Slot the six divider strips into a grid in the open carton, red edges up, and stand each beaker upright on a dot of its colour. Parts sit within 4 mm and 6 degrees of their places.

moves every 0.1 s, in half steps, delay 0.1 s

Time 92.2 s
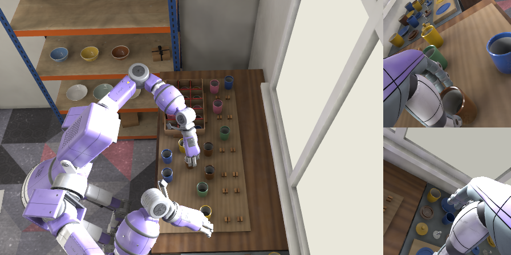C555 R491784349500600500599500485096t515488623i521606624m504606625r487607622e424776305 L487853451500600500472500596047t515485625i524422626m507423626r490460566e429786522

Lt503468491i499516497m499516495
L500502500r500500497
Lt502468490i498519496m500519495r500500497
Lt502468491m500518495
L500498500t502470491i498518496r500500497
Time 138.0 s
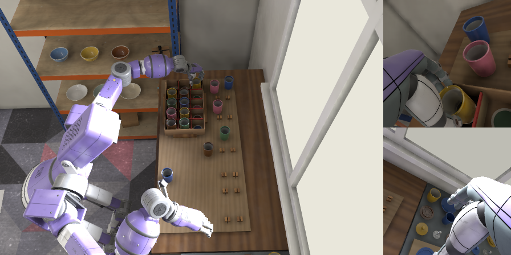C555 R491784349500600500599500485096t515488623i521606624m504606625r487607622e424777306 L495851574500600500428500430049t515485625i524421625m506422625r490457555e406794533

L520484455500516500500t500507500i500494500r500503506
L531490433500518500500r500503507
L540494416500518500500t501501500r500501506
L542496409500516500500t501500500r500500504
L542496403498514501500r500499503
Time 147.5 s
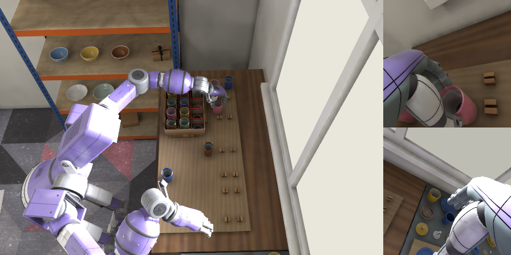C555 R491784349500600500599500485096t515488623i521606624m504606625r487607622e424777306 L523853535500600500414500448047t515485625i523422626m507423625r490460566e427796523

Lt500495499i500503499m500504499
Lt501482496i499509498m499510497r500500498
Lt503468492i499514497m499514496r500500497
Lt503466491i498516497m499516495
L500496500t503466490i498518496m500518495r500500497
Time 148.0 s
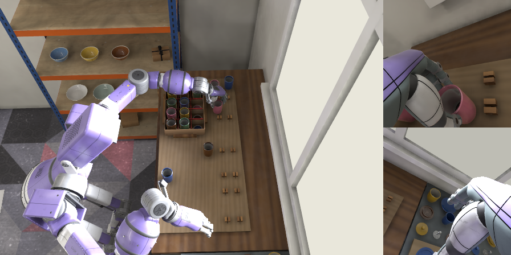C555 R491784349500600500599500485096t515488623i521606624m504606625r487607622e424777306 L523854535500600501415500448043t515483624i524425625m506425625r490460563e427797523

L501478502t502468491m500517495r500500497
L498456501t502470492i499516497m500516496
L488430502t501474494i499514497m500514496r500500497
L476414502t501478495i498512498m500512497
L451422506498502501500t501482496i498510498m500510497r500499497
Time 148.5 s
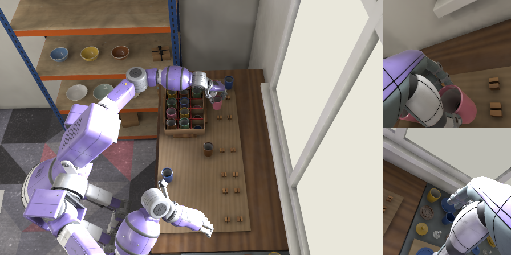C555 R491784349500600500599500485096t515488623i521606624m504606625r487607622e424777306 L522842535500600501415500448043t515483624i524425625m506425625r490459559e426794524

L426444511498504501500t501485498i499508499m500509498
L410472514t500486498i499507499m501508498
L409494512500502500500t501484498i499508499r500499499
L428506510500504500500t501481497i499508499m500509498
L449508508t501479496i499509498m500510497r500499499
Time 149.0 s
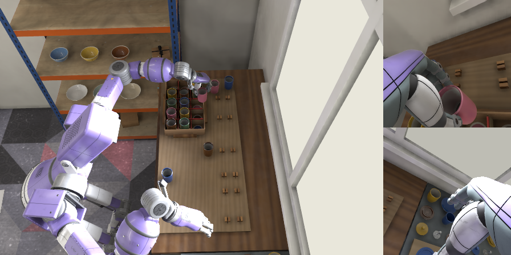C555 R491784349500600500599500485096t515488623i521606624m504606625r487607622e424777306 L501833539500600501413501450044t515485624i524425625m507425625r490458556e406792533

L474508503t501479496
L493504501498500501500
L500500500
Lt502478496i498510499
L500502500
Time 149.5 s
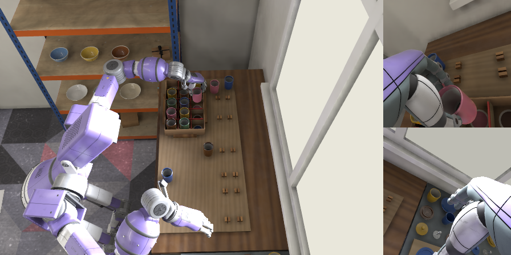C555 R491784349500600500599500485096t515488623i521606624m504606625r487607622e424777306 L496834539500600500413500451044t515484624i524425625m507425625r490457556e399791534

L500524500t502477495i498510498m500511497
L502548499t501479496
L500566500m500510497
L500574500t501480496
L500562500
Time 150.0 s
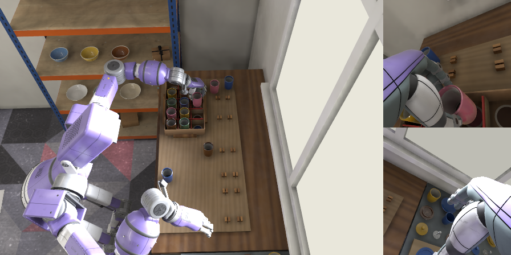C555 R491784349500600500599500485096t515488623i521606624m504606625r487607622e424777306 L496845539500600500413500451044t515484624i524425625m507425625r490457556e399792534

L500542500t502478496
L500520500
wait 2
Lt501483497i499508499m500508498
L500498500t500494500i500503500m500503500
Lt500501500i500499500m500499500
L500496500t500501500i500499500m500499500
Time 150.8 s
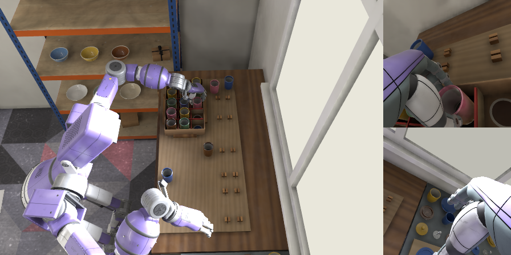C555 R491784349500600500599500485096t515488623i521606624m504606625r487607622e424777306 L496853539500600500413500451045t515485625i524425626m506425626r490457556e400793534

L500484500t500501500i500498500m500498500
L500472497500502500500t500502500i500498500m500498500
L503476482500514500500t500505500i500494500m500493500r500501502
L506486464500526500500t500506500i500492500m500492500r500501505
L513492437500530500500t500504500r500502506
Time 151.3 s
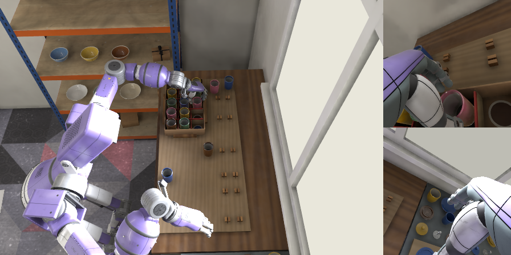C555 R491784349500600500599500485096t515488623i521606624m504606625r487607622e424777306 L496848537500600500410500457055t515490625i524420626m506419626r490458557e400792534

L517494416500530500500r500502506
L519496407500526500500r500501505
L520498404498522501500r500500504
L520500404498520501500t500499500
L520500401500518500500
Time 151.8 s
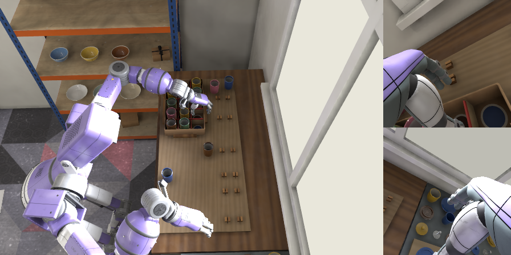C555 R491784349500600500599500485096t515488623i521606624m504606625r487607622e424777306 L501847513500600500402500481063t515492625i524415626m507415626r490460565e405793533

L518500402500516500500
L518500402499518498500
L518502402500520500500e553504480
L520502404500522500500
L519502407500526500500
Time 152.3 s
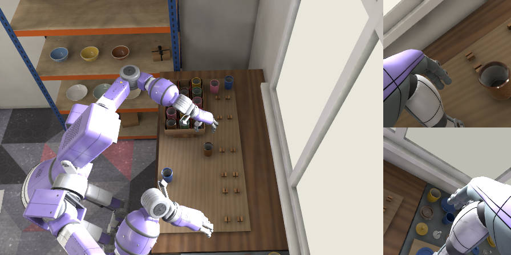C555 R491784349500600500599500485096t515488623i521606624m504606625r487607622e424777306 L506847486500600501400500499062t515492625i524415626m507415626r490460566e417795529

L516504415498530501500
L512506441497528500500
L508506465499524498500
L503504485500514500500
hold
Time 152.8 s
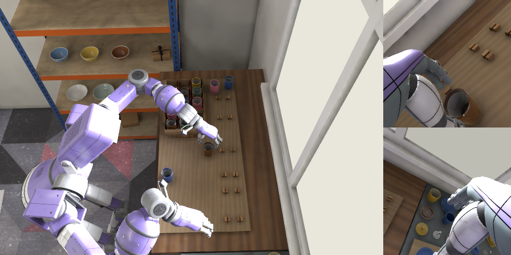C555 R491784349500600500599500485096t515488623i521606624m504606625r487607622e424777306 L509848469500600500403500523062t515492625i524415626m507415626r490460566e428797523

L500500500
hold
L500502500t500498500i500502500m500503500
L500516500t500492500i500508500m500509500
L500528500500502500500t500489500i500511500m500511500
L500526500t500497500i499502500m500502500
L500518500t501486498i499506499m500506498r500500498
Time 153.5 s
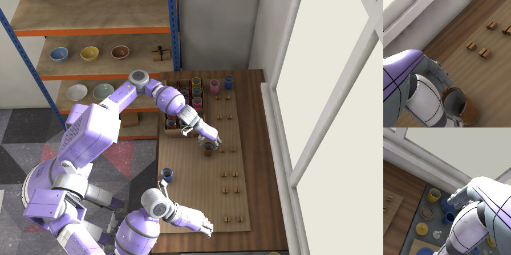C555 R491784349500600500599500485096t515488623i521606624m504606625r487607622e424777306 L509851469500600500403500524048t515485625i524422626m506423626r490460566e428798523

L500510500t502474494i499511498m499512496r500500497
Lt503466491i499517497m499516495
Lt503468491r500500497
Lt503467490i498519496m500518495r500500497
Lt502468491i498518496m500517495
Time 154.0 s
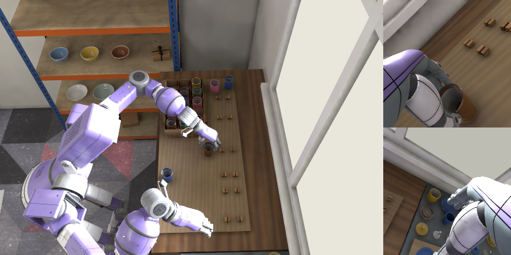C555 R491784349500600500599500485096t515488623i521606624m504606625r487607622e424777306 L509854469500600500403500524043t515482624i524423625m506424625r490460563e428799523

L500498500t502471492i498516497m500516496r500500497
L500478500t502473493i498514497m500514496
L499452506t501477495i499512498m500512497r500499497
L495428522500502500500t501480495i499511498m500510497
L489418543500506500500t501481496i499510498r500499498
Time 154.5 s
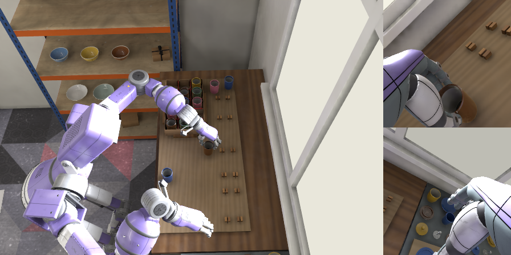C555 R491784349500600500599500485096t515488623i521606624m504606625r487607622e424777306 L509849469500600500403500524044t515482624i524424625m506425625r490459558e427797523

L484432565500518500500t501482497i499509499m500509498r500499499
L480450583500530500500t501481497i499510499m500510498
L476472594500534500500t501478495i499511498r500499499
L474484604500532500500t501477495m500511497
L474496604500526500500t501478495
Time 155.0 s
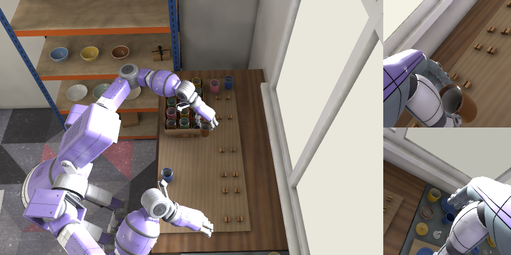C555 R491784349500600500599500485096t515488623i521606624m504606625r487607622e424777306 L505833488500600500410500543044t515483624i524424625m507425625r490458556e416793529

L474500604500522500500
L474502601500524500500
L475504596501526502500
L481506572501528502500
L490508544502524499500
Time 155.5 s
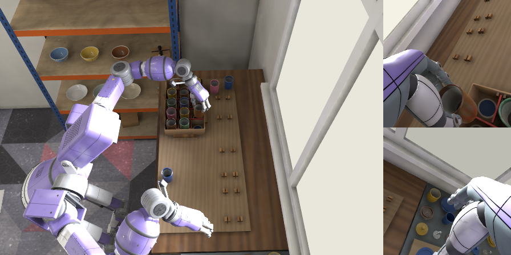C555 R491784349500600500599500485096t515488623i521606624m504606625r487607622e424777306 L498833516500600499422500563044t515483624i524424625m507425625r490457556e408793532

L495504519502514499500
hold
hold
hold
L503524500
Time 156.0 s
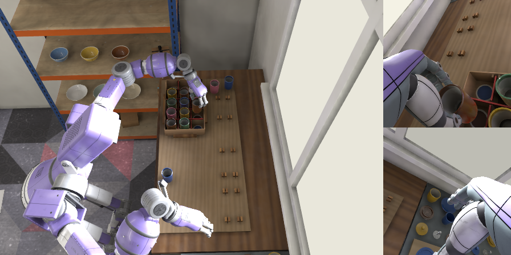C555 R491784349500600500599500485096t515488623i521606624m504606625r487607622e424777306 L496834522500600500430500571044t515483624i524424625m507425625r490457556e409793532

L504550502
L501568502
L500572500t502477495m499511497
L500560500
L500540500e506500501
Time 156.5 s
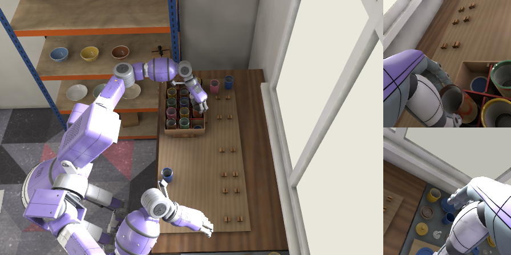C555 R491784349500600500599500485096t515488623i521606624m504606625r487607622e424777306 L497847522500600500430500571044t515483624i524424625m507425625r490457556e410795532

L500522500
hold
hold
hold
Lt501482497i499509499m500508498
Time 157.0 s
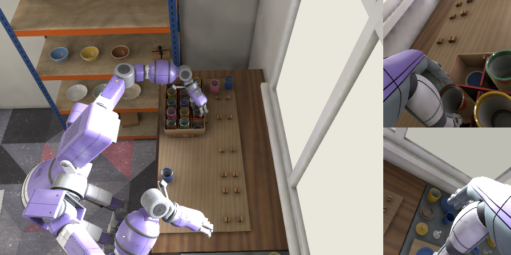C555 R491784349500600500599500485096t515488623i521606624m504606625r487607622e424777306 L497853522500600500430500571044t516483624i524424625m506425625r490457556e410795531

Lt500494500i500503500m500503500
L498500501t500501500i500499500m500499500
L498498501t500501500i500499500m500499500
L500486500t500501500i500498500m500498500
L499472496500504500500t500502500i500498500m500498500
L490470475500514500500t500505500i500494500m500494500r500501502
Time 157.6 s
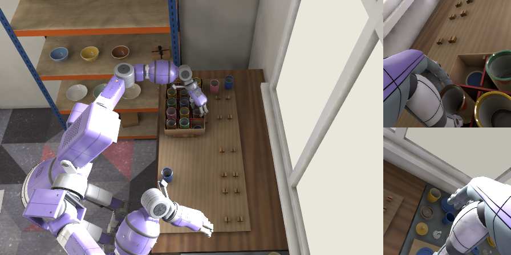C555 R491784349500600500599500485096t515488623i521606624m504606625r487607622e424777306 L497852522500600500430500571048t516485625i524422625m506423626r490457556e410795531

L479476450500526500500t500507500i500493500m500492500r500501505
L471484423500530500500t500505500r500501505
L463488404500528500500r500501506
L459492399498524501500r500501505
L458494398498520501500r500501504
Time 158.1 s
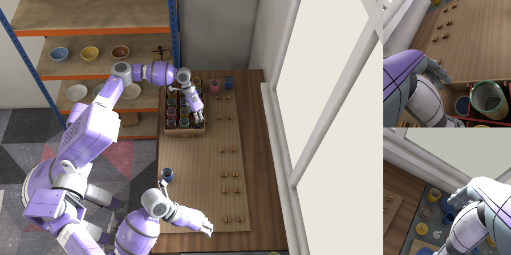C555 R491784349500600500599500485096t515488623i521606624m504606625r487607622e424777306 L490846506501600500446500584062t515492625i524415625m506415626r490459561e407793532

L460498398498516501500
L459500396498516501500r500500501
L459500399500516500500r500500501
L459500396500514500500
L459500396498514501500
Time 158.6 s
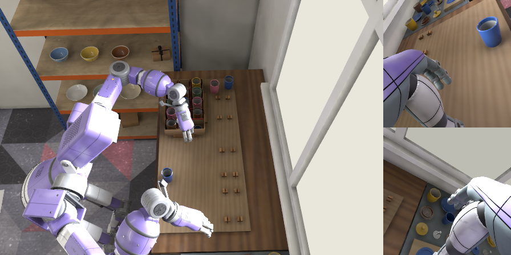C555 R491784349500600500599500485096t515488623i521606624m504606625r487607622e424777306 L479845478500600501461500592063t516492625i524414625m506415626r490460565e406793533

L459502396498516501500
Re498500501 L460502398498518501500e541504487
L460504398498520501500e553504480
L460506398499524498500e561510473
L461510405499528498500e564512468
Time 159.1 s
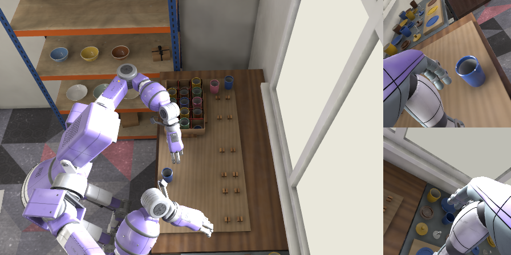C555 R491784349500600500599500485096t515488623i521606624m504606625r487607622e424777306 L467845450500600500477499597063t516492625i524414625m506415626r490460566e416795529

L470512429498528501500
L483512457498524501500
L492508481
L498504494500504500500
hold
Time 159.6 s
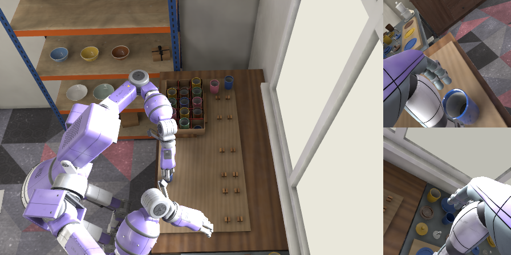C555 R491784349500600500599500485096t515488623i521606624m504606625r487607622e424777306 L460848434500600500498500600063t516492625i524414625m506415626r490460566e428798523

hold
L500514500t499498500i499503500m500503500
L500528500t499492500i499509500m500509500
L500528500t500489500i500512500m500512500
L500518500t500490500i500505500m500505500
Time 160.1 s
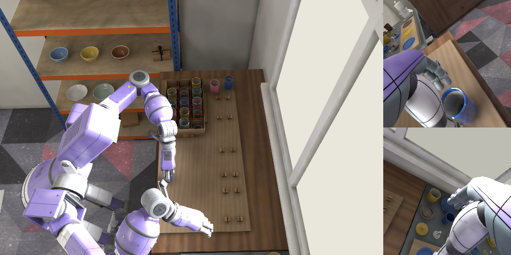C555 R491784349500600500599500485096t515488623i521606624m504606625r487607622e424777306 L460851433500600500498500600057t515490625i524418625m506418626r490460566e428799522

L500508500t500502500i500501500m500504500
Lt501490498i499506499m500505498r500500499
Lt502477495i499513498m500512496r500500497
Lt503466491i498517497m500515495
Lr500500497
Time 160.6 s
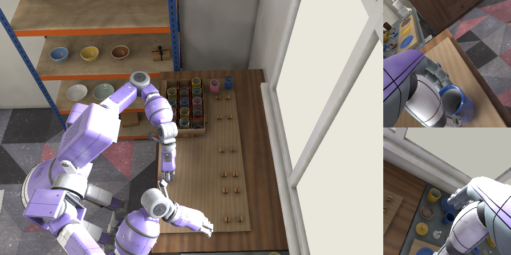C555 R491784349500600500599500485096t515488623i521606624m504606625r487607622e424777306 L460854433500600500498500600044t515484624i524424625m506425625r490460565e428799522

L500496500t503466491i498518496m499517495r500500497
L500476500t502469491m499516495
L502454506t502471493i499516497m500514496r500500497
L509438521500496500500t502475494i499513497m500512497
L519430536500490500500t501478496i499512498m500510498r500499497
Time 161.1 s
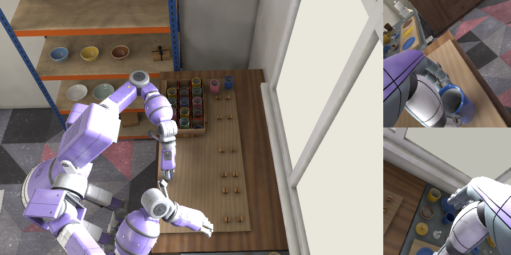C555 R491784349500600500599500485096t515488623i521606624m504606625r487607622e424777306 L461849434500600500498500600043t515483624i524425625m506426625r490460560e428798523

L525442549500478500500t501482497i499510499m500509498
L528458557500468500500t501484497i499509499m500508498r500499498
L532472567500464500500t501486497i499508498m500507498r500499498
L538478578500464500500t501487498i499508498
L544482588500464500500t501485497r499499499
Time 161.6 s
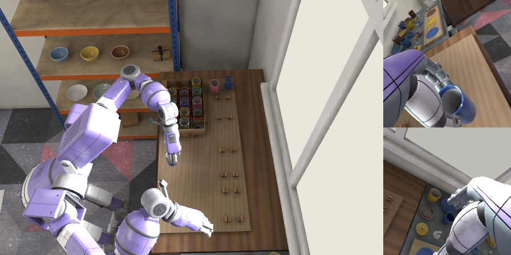C555 R491784349500600500599500485096t515488623i521606624m504606625r487607622e424777306 L468835448500600500476500597044t515484624i524425626m506425625r490458557e418793529

L548488593500466500500t502478496i499511498m500510497
L546494594500470500500t502473495i499513498m500512497
L547498596500472500500t502473494
L546500594502476499500i498514498m500513497
L547500596503476500500t502475494i498514497m500512496
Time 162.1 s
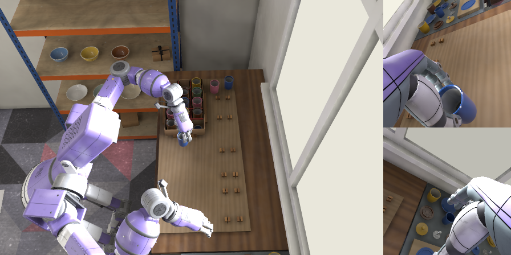C555 R491784349500600500599500485096t515488623i521606624m504606625r487607622e424777306 L480832473500600499447501585043t515483624i524425625m506425625r489457556e407792532

L549502597501472502500t502477496i498513498m500511497
L546502591500470500500t502479496i499512498
L541502582502466499500t502481496i499511498m500509497
L533504566502464499500t501483497i499509498m500508498
L524504545502466499500t501484497
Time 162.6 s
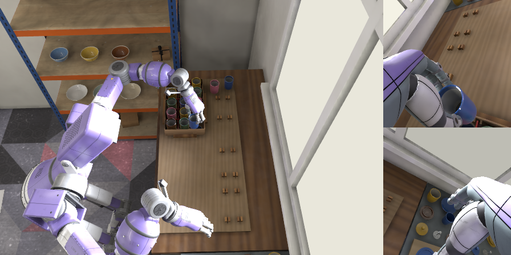C555 R491784349500600500599500485096t515488623i521606624m504606625r487607622e424777306 L493833498499600499426500568044t515484624i524425626m506426625r489457556e406792533

L513504525502472499500m500507498
L506502511502484499500t501481497m500508498
Lt502479496i499510498m500509497
Lt502478496i499511498m500510497
hold
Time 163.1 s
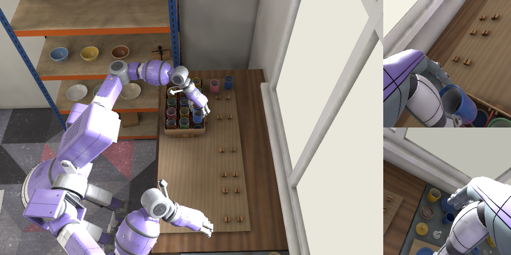C555 R491784349500600500599500485096t515488623i521606624m504606625r487607622e424777306 L497834505500600500414500551044t515484624i524425625m506426625r489457556e405792533

hold
hold
L500524500
L502550499
L500568500
L500572500
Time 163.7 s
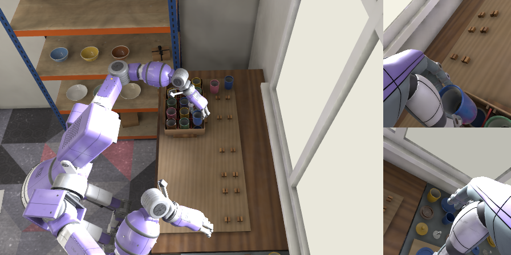C555 R491784349500600500599500485096t515488623i521606624m504606625r487607622e424777306 L497839505500600500414500551044t515484624i524425625m507426625r489457556e405792533

L500560500
L500540500
L500520500
hold
hold
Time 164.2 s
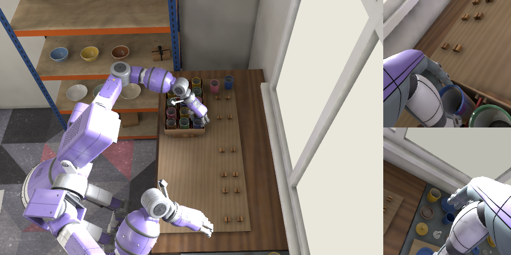C555 R491784349500600500599500485096t515488623i521606624m504606625r487607622e424777306 L497853505500600500414500551044t515484624i524425625m507426625r489457556e406794533

hold
Lt501489499i499505499m500505499
L500500500t500499500i500500501m500501500
Lt500501500i500499500m500499500
L500496500t500501500i500498500m500498500
L500480500t500502500m500498500
L500460500t500502500i500497500m500497500
L500454500t500508500i500492500m500491500r500501504
